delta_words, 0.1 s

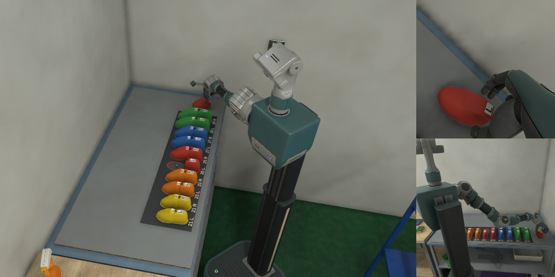R 86 1450 1894, 0 100 0, -3 0 100, 56, tips 15 11 124, 24 83 126, 6 82 125, -10 40 66, -21 39 59. Base. Camera 1519, 5 68 73, 100 -7 0

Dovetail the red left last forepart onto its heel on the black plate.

R down 13 tipaway 0 close 21t500512500i500488500m500488500r500500500l500500500 B500500500
